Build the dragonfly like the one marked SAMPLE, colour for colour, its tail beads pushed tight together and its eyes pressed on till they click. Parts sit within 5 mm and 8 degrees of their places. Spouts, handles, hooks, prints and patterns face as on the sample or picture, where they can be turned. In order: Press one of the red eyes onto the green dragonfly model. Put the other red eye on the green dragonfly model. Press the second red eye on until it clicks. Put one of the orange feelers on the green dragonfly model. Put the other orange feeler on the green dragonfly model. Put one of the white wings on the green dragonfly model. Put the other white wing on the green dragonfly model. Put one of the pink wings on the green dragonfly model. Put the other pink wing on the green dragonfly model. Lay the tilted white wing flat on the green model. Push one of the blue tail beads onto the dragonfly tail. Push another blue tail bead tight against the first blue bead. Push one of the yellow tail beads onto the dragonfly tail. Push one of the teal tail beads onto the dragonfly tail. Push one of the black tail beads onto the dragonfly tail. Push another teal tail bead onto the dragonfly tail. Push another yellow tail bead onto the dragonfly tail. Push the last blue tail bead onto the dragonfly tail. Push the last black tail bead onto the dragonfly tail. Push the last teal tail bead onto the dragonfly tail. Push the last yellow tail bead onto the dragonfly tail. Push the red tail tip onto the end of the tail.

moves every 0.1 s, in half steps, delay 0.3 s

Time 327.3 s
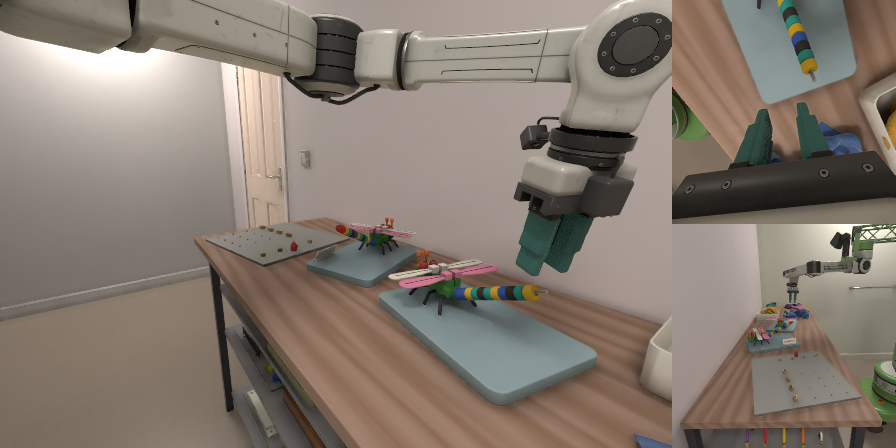C514 R561541336496598522598500521031e496472370

B502526532
B503535543
B504542553
B504549562
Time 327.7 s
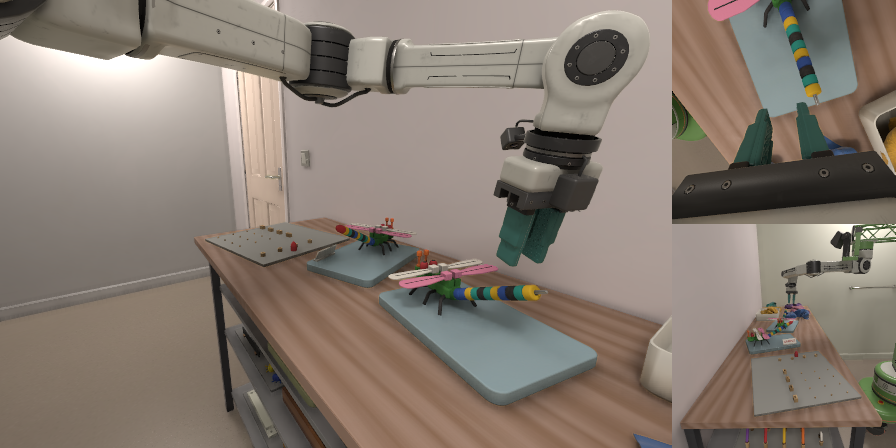C514 R554541359494597521596500528031e489472384

B504554568
B504557572
B504558573
B504557571
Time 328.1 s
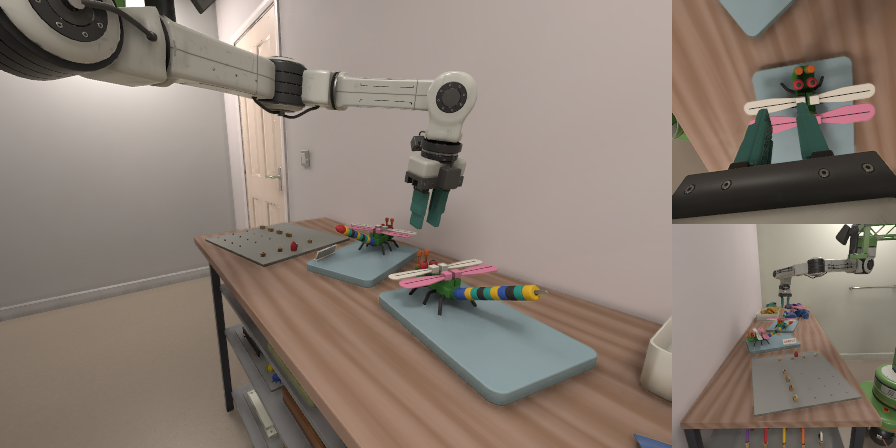C514 R533541411490598520590500544031e462472427

B503554568
B503548562
B504542553
B503534542
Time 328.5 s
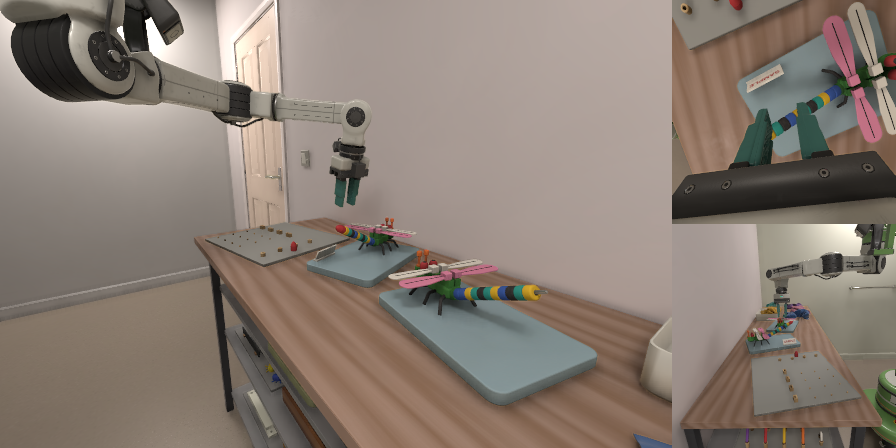C514 R493541471486598517578500563031e420472471

B502524531
R502498498 B502514518
hold
hold
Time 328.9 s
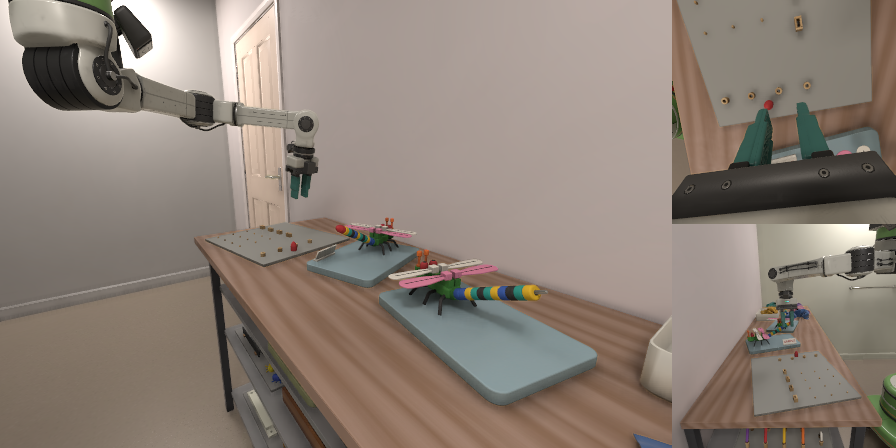C514 R462541502484598515569500573031e389472493

hold
hold
hold
hold
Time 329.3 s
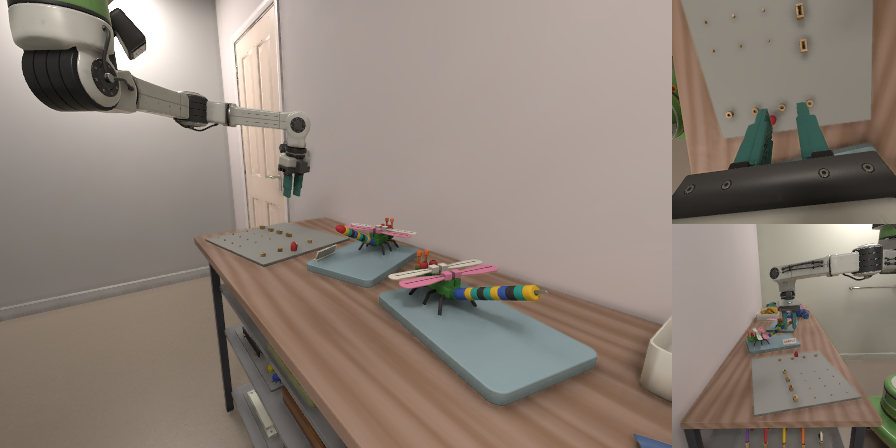C514 R459541505484598515568500573031e387472495

R502514484493504493500
R504532467486506486500
R504548455481508480500
R507556451476510475500
R507562451474512473500
